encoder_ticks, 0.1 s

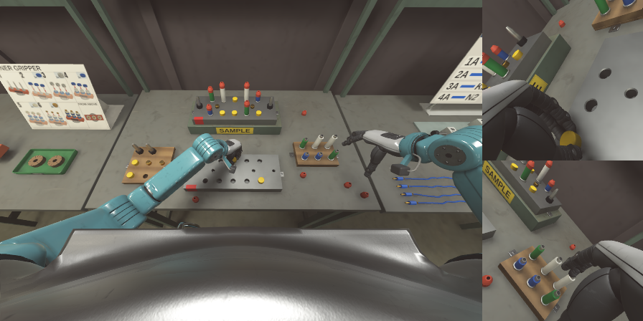R joints -17 54 18 131 53 -71 12, 359 -367 202, 0 0 -100, 98 20 0, 96, tips 15 -12 123, 23 106 124, 6 106 125. L joints 25 15 -48 94 15 -63 19, 443 30 51, -1 -1 -100, -86 51 0, 15, tips 15 -30 124, 24 -59 125, 6 -61 125. Torso joints 446. Base. Head 0 60. Camera 94 0 636, 50 0 -86, 0 -100 0
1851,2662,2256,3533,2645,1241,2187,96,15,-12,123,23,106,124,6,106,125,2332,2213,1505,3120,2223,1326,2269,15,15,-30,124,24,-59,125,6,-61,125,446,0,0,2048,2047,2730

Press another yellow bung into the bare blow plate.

1852,2663,2256,3534,2646,1240,2188,96,15,-12,123,23,106,124,6,106,125,2331,2214,1504,3119,2225,1321,2268,1,19,-63,109,21,-45,119,5,-45,117,446,0,0,2048,2048,2730
